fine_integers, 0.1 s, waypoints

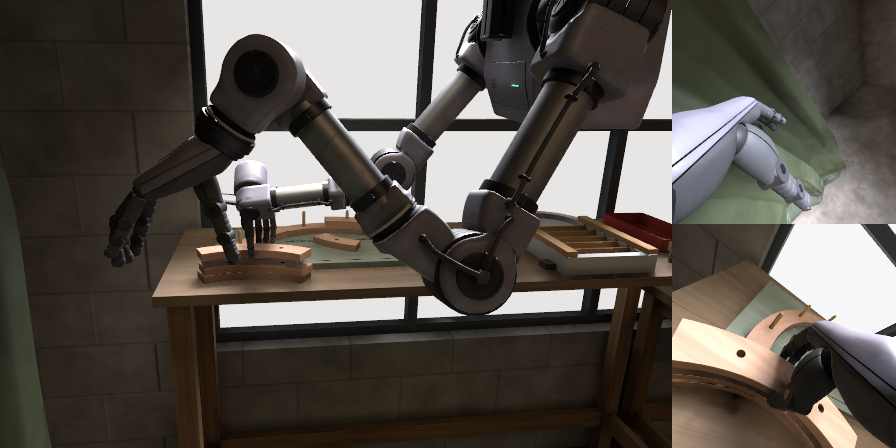R 575 -349 58, 0 0 -100, 5 -100 0, 44, tips 15 16 124, 23 75 126, 5 75 125, -13 74 121, -33 69 109. L 529 328 291, 0 0 -100, -100 0 0, 96, tips 15 12 123, 26 -105 124, 5 -106 125, -16 -106 122, -40 -102 103. Base. Camera 340 886 493, 2 -96 -29, -100 -2 1
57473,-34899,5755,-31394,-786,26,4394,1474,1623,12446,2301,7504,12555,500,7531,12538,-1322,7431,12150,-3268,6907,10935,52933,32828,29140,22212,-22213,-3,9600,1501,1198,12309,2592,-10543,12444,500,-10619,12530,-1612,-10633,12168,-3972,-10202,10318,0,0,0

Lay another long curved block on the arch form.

57458,-36010,9927,-31389,-792,29,2973,1476,2629,12343,2251,6904,12456,500,7052,12478,-1323,7199,12121,-3249,6941,10933,52950,32820,29148,22215,-22215,-1,9600,1500,1197,12309,2592,-10543,12444,500,-10619,12530,-1612,-10633,12168,-3972,-10202,10318,5,-5,0
